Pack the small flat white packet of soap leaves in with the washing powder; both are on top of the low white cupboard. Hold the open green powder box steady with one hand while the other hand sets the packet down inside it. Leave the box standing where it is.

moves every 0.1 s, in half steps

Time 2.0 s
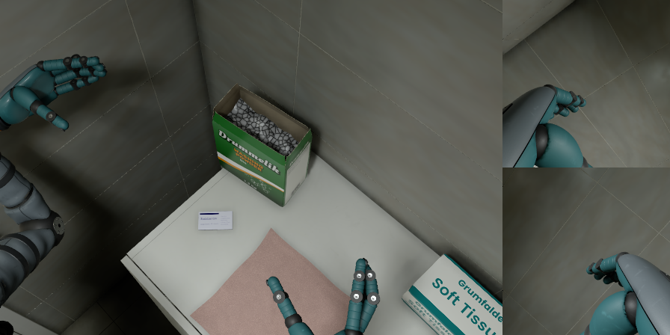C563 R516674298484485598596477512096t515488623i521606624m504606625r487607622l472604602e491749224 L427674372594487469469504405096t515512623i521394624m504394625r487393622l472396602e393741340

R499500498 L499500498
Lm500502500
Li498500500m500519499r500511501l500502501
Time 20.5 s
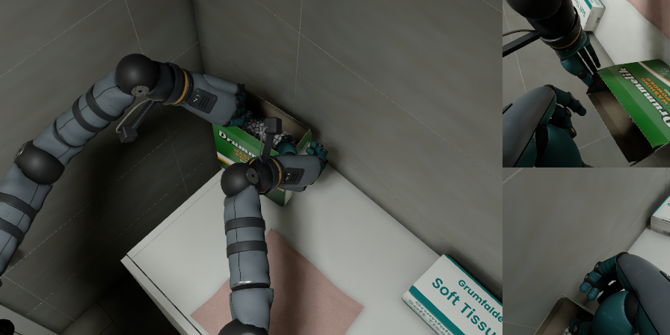C563 R517731379504558581593526476033t515522624i521572625m505569625r488570622l472570609e490701279 L482708389522573565416480551051t515498625i515408626m506457574r490460567l479461560e403703355

R492434481i500498500
R486436468
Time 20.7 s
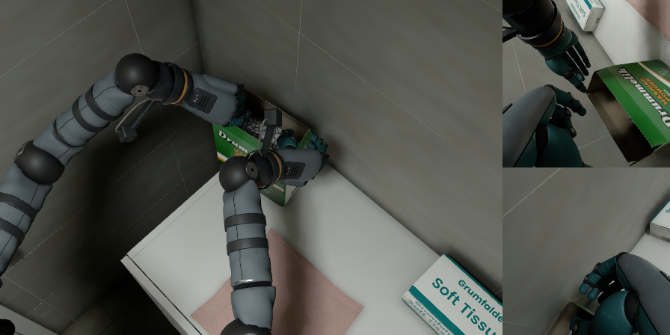C563 R516722378504558581594526476031t515524624i521570625m504569625r488570622l472572609e492698278 L482708389522573565416480551051t515498625i515408626m506457574r490460567l479461560e403703355

R480442451
R474454438
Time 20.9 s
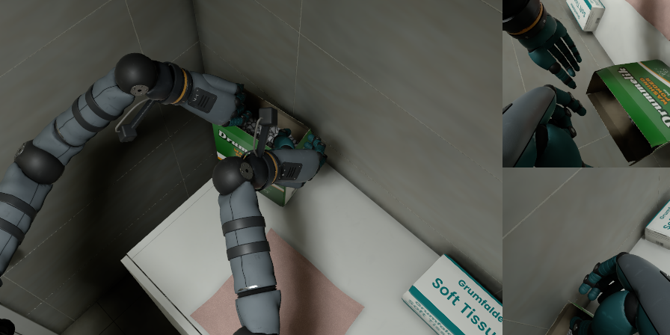C563 R514715373504558581594526476030t515524625i521569625m504569625r488570622l472572609e496696275 L482708389522573564416480551051t515498625i515408626m506457574r490460567l479461560e403703355

R473462434 L500500494
R473472439
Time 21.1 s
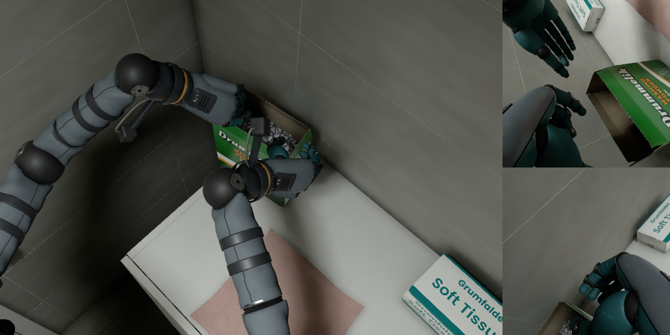C563 R512711366504558581594526476030t515524625i521569625m504569625r488570622l472572609e500695270 L482708389522573564416480551051t515498625i515408626m506457574r490460567l479461560e403703355

R480482454
R488488471e511494485
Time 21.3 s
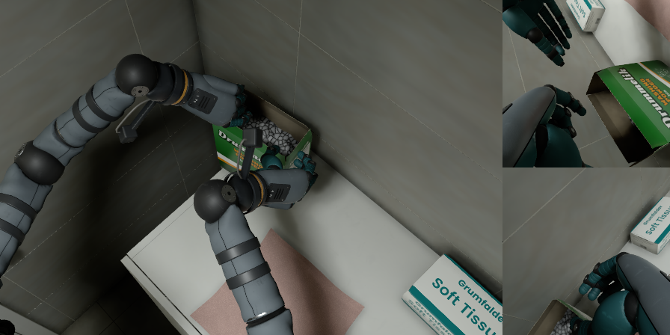C563 R509709361504558581594526476030t515524625i521569625m504569625r488570622l472572609e503695267 L482708388522573565416480551051t515498625i515408626m506457574r490460567l479461560e403703355

R496496485
R498500494
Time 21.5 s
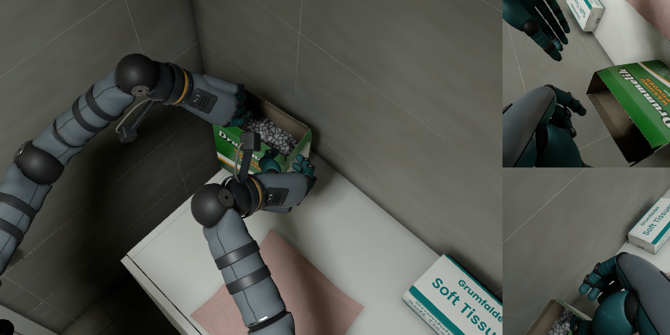C563 R509708359504558581594526476030t515524625i521569625m504569625r488570622l472572609e503694266 L482708389522573565416480551051t515498625i515408626m506457574r490460567l479461560e403702355

hold
hold
R499498496
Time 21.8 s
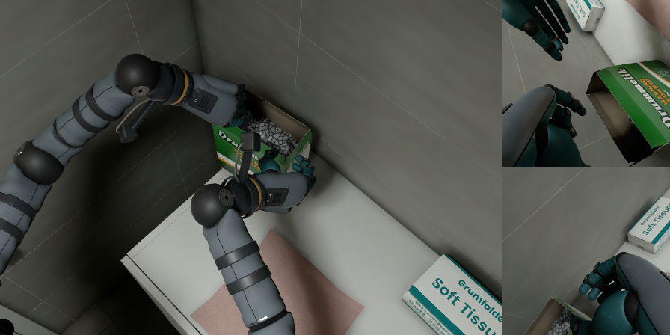C563 R509708359504558581593526476030t515524625i521569625m504569625r488570622l472572609e503694266 L482708389522573564416480551051t515498625i515408626m506457574r490460567l479461560e403703355

hold
L500496497
L503496497
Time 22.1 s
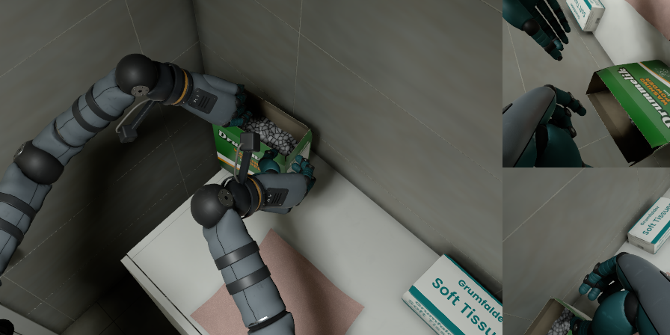C563 R509708359504558581593526476030t515524625i521569625m504569625r488570622l472572609e503694266 L482708389522573565416480551051t515498625i515408626m506457574r490460567l479461560e403702355

hold
hold
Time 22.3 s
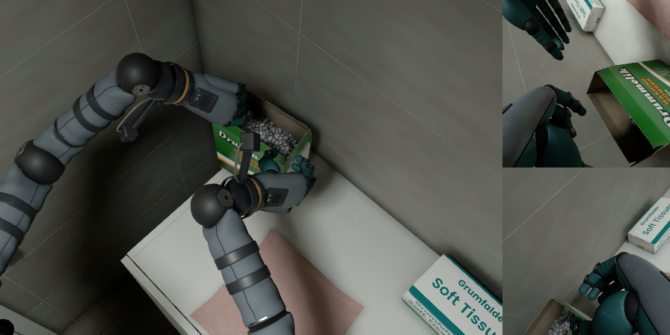C563 R509708359504558581594526476030t515524625i521569625m504569625r488570622l472572609e503694266 L483707389522573564416480551051t515498625i515408626m506457574r490460567l479461560e403702355

hold
hold
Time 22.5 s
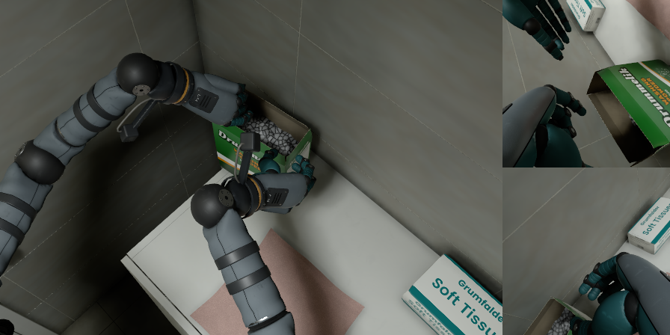C563 R509708359504558581593526476030t515524625i521569625m504569625r488570622l472572609e503694266 L483707389522573565416480551051t515498625i515408626m506457574r490460567l479461560e403702355

hold
hold
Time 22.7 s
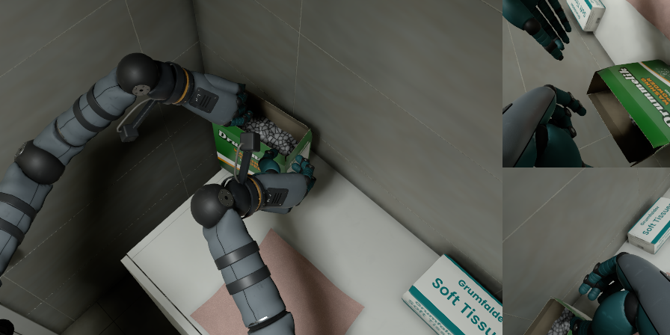C563 R509708359504558581594526476030t515524625i521569625m504569625r488570622l472572609e503694266 L483707389522573565416480551051t515498625i515408626m506457574r490460567l479461560e403702355

hold
hold
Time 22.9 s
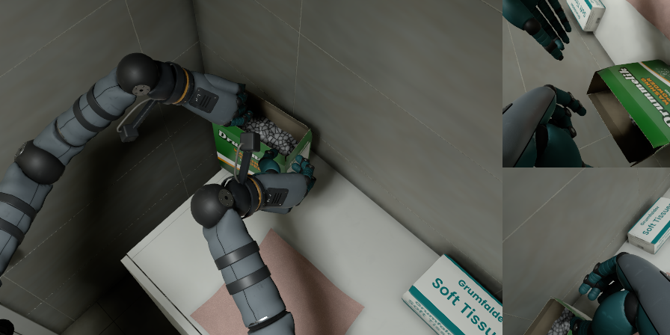C563 R509708359504558581594526476030t515524625i521569625m504569625r488570622l472572609e503694266 L483707389522573565416480551051t515498625i515408626m506457574r490460567l479461560e403702355

done
